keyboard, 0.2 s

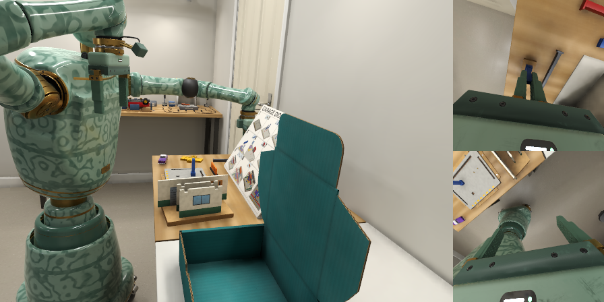R -275 114 712, 0 100 0, -12 0 -99, 110. L 109 345 1271, 0 100 -1, 28 -1 -96, 9. Base. Camera 410, 2 29 96, 100 -6 0

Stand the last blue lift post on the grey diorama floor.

L> a1 r18 s2 x2
